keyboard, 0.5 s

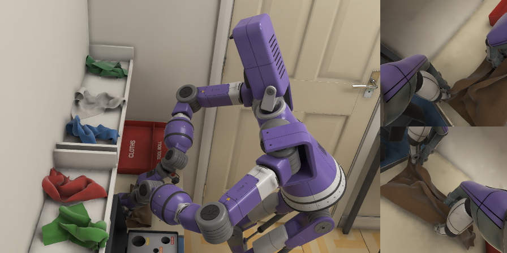R -52 1287 1254, 0 100 0, -100 0 -6, 29, tips 15 24 124, 21 67 126, 4 68 126, -13 64 122. L -125 1255 1129, -3 100 2, 92 4 -38, 0, tips 16 -38 125, 21 -52 126, 5 -50 126, -12 -47 122. Base. Camera 1305, 6 59 80, 100 -9 0

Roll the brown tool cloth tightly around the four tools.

R> a4 r1 s1 z15 thumb 0 -2 -1 index 0 4 -1 middle 0 2 -1 ring 0 5 0
